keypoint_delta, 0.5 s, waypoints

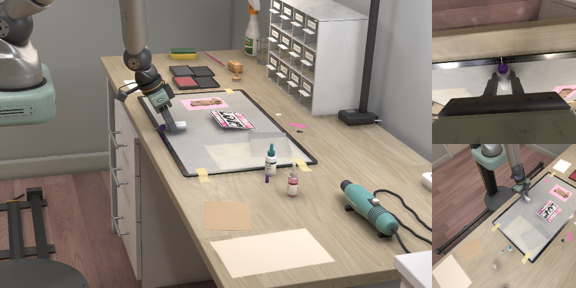R -108 723 1903, 40 91 12, -28 0 96, 26. Camera 742, 1 38 93, 100 -2 0

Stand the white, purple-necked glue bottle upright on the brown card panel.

R510458486491502495488507484
